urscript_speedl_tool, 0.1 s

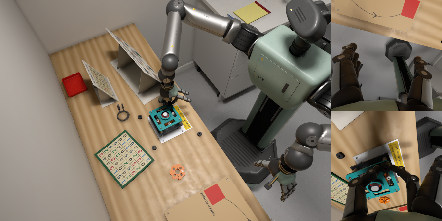R -18 1101 712, 5 100 1, 98 -5 20, 19, tips 0 -22 145, 23 103 129, 0 14 147, -23 103 129. L 368 945 256, 0 100 0, -61 0 80, 126, tips 0 76 145, 23 -74 147, 0 -74 147, -23 -74 147. Base. Camera 1222, -3 86 51, 100 4 0

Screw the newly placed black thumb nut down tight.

speedl(in_tool([-0.006, 0.001, 0.001, -0.02, -0.13, 2.24]), a=5) # right
rq_move(247) # right
set_thumb([0.000, 0.000, 0.000]) # right
set_index([0.000, 0.000, 0.000]) # right
set_middle([0.000, 0.000, 0.000]) # right
set_ring([0.000, 0.000, 0.000]) # right
speedl(in_tool([0.000, 0.000, 0.000, 0.00, 0.00, 0.00]), a=5) # left
rq_move(0) # left
set_thumb([0.000, 0.000, 0.000]) # left
set_index([0.000, 0.000, 0.000]) # left
set_middle([0.000, 0.000, 0.000]) # left
set_ring([0.000, 0.000, 0.000]) # left
set_base([0.000, 0.000, 0.00])
